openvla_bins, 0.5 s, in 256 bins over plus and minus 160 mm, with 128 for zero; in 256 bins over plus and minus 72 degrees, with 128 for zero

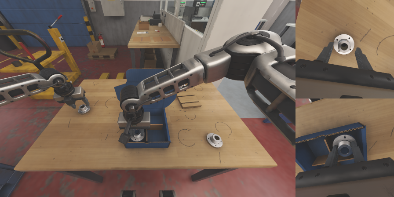R -47 149 429, 0 71 70, -100 1 -1, 34. L -374 35 551, -6 55 83, 96 -19 19, 60. Base. Head 0 45. Camera 466, 0 -71 -71

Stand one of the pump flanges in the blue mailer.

128 142 141 128 128 128 56 128 139 139 128 128 128 138 128 128 128 128 128
